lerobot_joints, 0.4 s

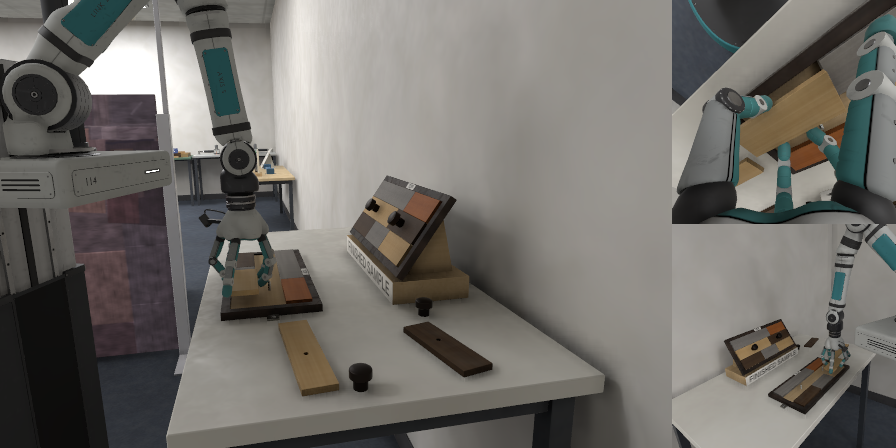R joints -24 33 138 -1 9 3, 361 131 58, 0 0 -100, 93 37 0, 60, tips 0 -36 147, 109 -36 132, 23 31 146, -23 31 147, -106 -35 135. Torso joints 812. Base. Camera 723 -730 364, -18 96 -21, 98 18 -2
{"j1.pos": -23.5, "j2.pos": 33.2, "j3.pos": 137.9, "j4.pos": -1.4, "j5.pos": 8.8, "j6.pos": 3.1, "grip.pos": 38, "thumb_x.pos": 0.0, "thumb_y.pos": -35.8, "thumb_z.pos": 146.5, "index_x.pos": 109.5, "index_y.pos": -35.7, "index_z.pos": 132.3, "middle_x.pos": 22.8, "middle_y.pos": 31.4, "middle_z.pos": 146.4, "ring_x.pos": -22.5, "ring_y.pos": 31.4, "ring_z.pos": 146.6, "little_x.pos": -105.6, "little_y.pos": -34.7, "little_z.pos": 135.0, "t1.pos": 812.1, "forward.pos": 0.0, "left.pos": 0.0, "turn_left.pos": 0.0}

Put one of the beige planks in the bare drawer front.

{"j1.pos": -23.6, "j2.pos": 35.9, "j3.pos": 137.2, "j4.pos": -0.3, "j5.pos": 6.9, "j6.pos": 2.2, "grip.pos": 28, "thumb_x.pos": 0.0, "thumb_y.pos": -32.4, "thumb_z.pos": 145.4, "index_x.pos": 110.0, "index_y.pos": -35.9, "index_z.pos": 131.9, "middle_x.pos": 22.1, "middle_y.pos": 29.5, "middle_z.pos": 145.9, "ring_x.pos": -21.1, "ring_y.pos": 28.9, "ring_z.pos": 146.7, "little_x.pos": -105.7, "little_y.pos": -34.8, "little_z.pos": 134.9, "t1.pos": 812.2, "forward.pos": 0.1, "left.pos": 0.0, "turn_left.pos": 0.0}
